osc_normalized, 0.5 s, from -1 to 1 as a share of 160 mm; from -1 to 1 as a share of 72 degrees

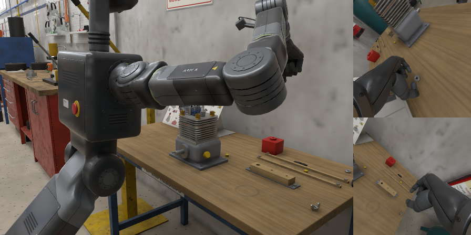R 411 -377 1114, -1 0 -100, 99 14 -1, 11, tips 15 28 124, 15 65 126, 7 43 74, -10 40 66, -22 39 60. L 557 241 784, 0 0 -100, 26 97 0, 18, tips 17 -24 106, 17 -70 108, 6 -43 74, -10 -40 66, -21 -39 60. Base. Camera -352 -892 1233, 58 78 -24, 80 -60 -1

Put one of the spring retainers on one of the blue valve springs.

[0.000, 0.000, 0.000, 0.000, 0.000, 0.000, 0.77, 0.000, 0.000, 0.000, 0.000, 0.000, 0.000, 0.000, 0.000, 0.000, 0.000, 0.000, 0.000, 0.000, 0.000, 0.000, -0.008, 0.004, -0.186, 0.000, -0.006, -0.007, 0.62, 0.000, 0.000, 0.000, 0.000, 0.000, 0.000, 0.000, 0.000, 0.000, 0.000, 0.000, 0.000, 0.000, 0.000, 0.000, 0.000, 0.000, 0.000]
